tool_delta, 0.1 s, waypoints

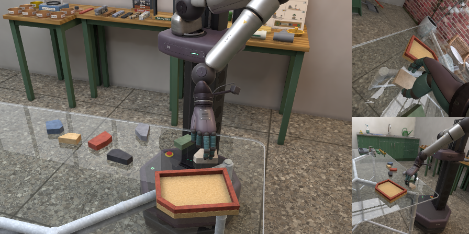R 111 619 847, 0 100 0, 1 0 -100, 57, tips 15 10 125, 24 83 125, 6 83 125, -10 40 67, -21 39 60. Base. Camera 659, 1 51 86, 100 -2 0

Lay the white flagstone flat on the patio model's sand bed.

R500500513501500501492t500504500i500495500m500495500l500500500 B500500500
